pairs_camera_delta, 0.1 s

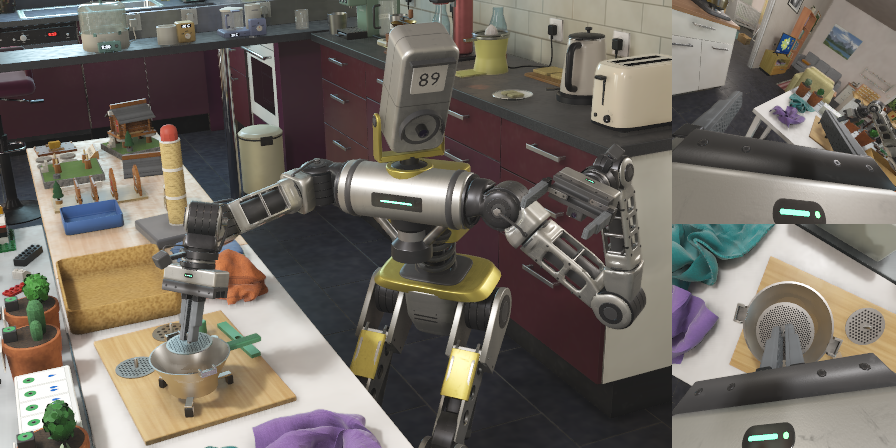R -263 198 1607, -12 99 2, -89 -12 44, 6. L 380 -14 1541, -66 41 -63, -75 -44 50, 110. Base. Camera 878, -5 -93 -36

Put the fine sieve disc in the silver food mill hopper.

R: position x=-1 y=+8 z=+3 grip=-6 | base forward=+0 left=+0 turn_left=+0.0
